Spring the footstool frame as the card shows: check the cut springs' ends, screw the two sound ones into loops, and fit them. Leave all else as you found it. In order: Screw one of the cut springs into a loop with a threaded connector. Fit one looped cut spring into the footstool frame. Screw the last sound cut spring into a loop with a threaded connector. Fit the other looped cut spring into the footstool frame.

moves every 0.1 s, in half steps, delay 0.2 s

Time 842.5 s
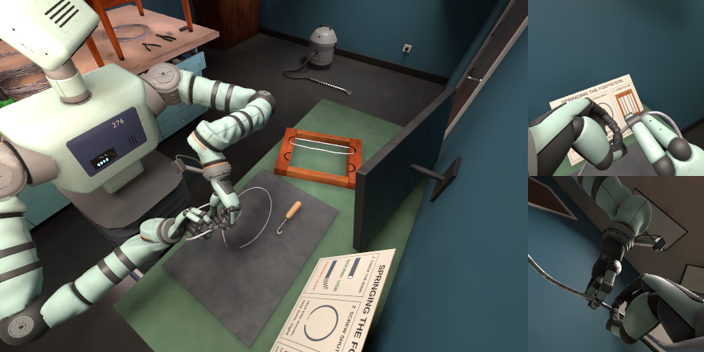C549 R472620320588493454507404527000t513535591i516544592m505538553e378645282 L475625325473585454418505557000t514466590i516457592m505463555e498609424

hold
Lm500500502
Lt501495497i501506496
Lt501494497i501507496
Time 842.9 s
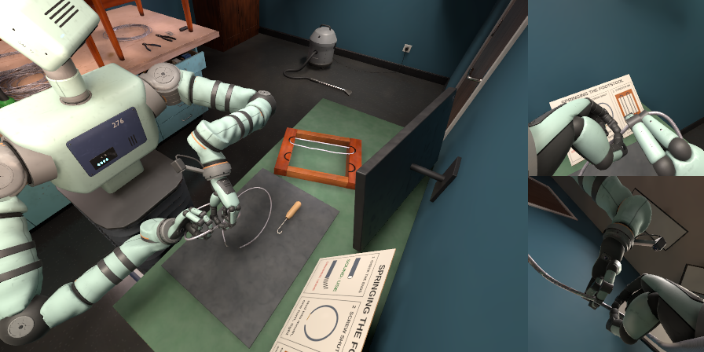C549 R472621320588493454507404527000t513535591i516544592m505538553e378645282 L475625325473585454418505557000t514467591i516457592m505464558e498609424

R498496501503502503500 L498498501499500498500
R498496501508506508500 L498498501497498497500t502493497i502508495
R500496502509510513500e510508511 L498498501497498497500
R500494502509512513500 L498498501495500497500t502492496i502509494m500500499
